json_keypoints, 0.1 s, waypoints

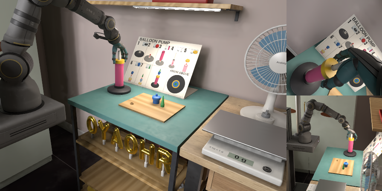R 545 -55 1050, -2 -1 -100, 100 4 -2, 63, tips 12 1 104, 18 77 106, 3 77 105. Base. Camera -267 -778 1300, 76 53 -38, 58 -81 5
{"arm": {"points": [546.7, -52.9, 1169.5, 503.2, -56.2, 1050.3, 586.1, -53.2, 1048.8], "thumb": [12.4, 1.0, 104.2], "index": [17.6, 76.6, 105.5], "middle": [3.0, 76.6, 105.4]}, "base": [0.0, 0.0, 0.000]}

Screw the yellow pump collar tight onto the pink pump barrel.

{"arm": {"points": [546.1, -53.7, 1172.6, 514.5, -82.2, 1052.8, 575.9, -25.5, 1052.3], "thumb": [12.4, 1.4, 104.2], "index": [17.6, 77.6, 105.5], "middle": [3.0, 77.6, 105.4]}, "base": [0.3, 0.8, -0.001]}
